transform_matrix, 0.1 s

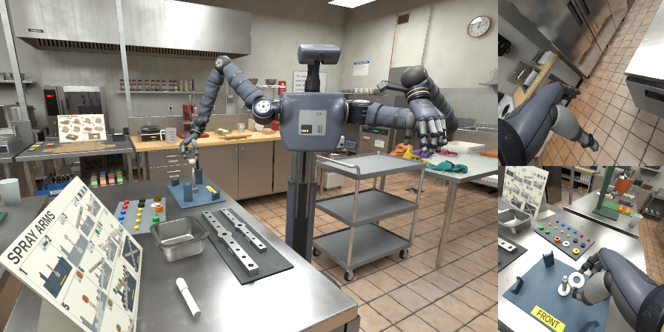R 90 -582 1075, 33 26 -90, 63 -78 0, 18, tips 16 23 124, 15 68 125, 6 45 63, -10 43 56, -22 42 51. L 562 236 1247, 0 0 -100, -100 0 0, 96, tips 15 12 123, 21 -106 124, 4 -106 125, -13 -107 122, -28 -104 102. Base. Camera 1385 -203 1392, -96 -7 -26, -7 100 1
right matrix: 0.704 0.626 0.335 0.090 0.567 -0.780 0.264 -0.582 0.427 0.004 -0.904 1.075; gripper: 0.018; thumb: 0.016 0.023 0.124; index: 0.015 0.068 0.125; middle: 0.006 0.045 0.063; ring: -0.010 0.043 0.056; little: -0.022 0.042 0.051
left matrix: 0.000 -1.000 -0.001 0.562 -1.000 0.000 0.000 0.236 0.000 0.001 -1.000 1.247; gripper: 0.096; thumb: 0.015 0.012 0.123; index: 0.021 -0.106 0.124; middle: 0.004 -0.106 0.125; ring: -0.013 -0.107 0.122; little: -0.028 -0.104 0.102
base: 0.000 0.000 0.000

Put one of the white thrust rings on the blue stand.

right matrix: 0.704 0.626 0.334 0.098 0.568 -0.780 0.264 -0.579 0.426 0.003 -0.905 1.071; gripper: 0.003; thumb: 0.016 0.030 0.123; index: 0.016 0.061 0.124; middle: 0.006 0.045 0.064
left matrix: 0.000 -1.000 -0.001 0.563 -1.000 0.000 0.000 0.236 0.000 0.001 -1.000 1.247
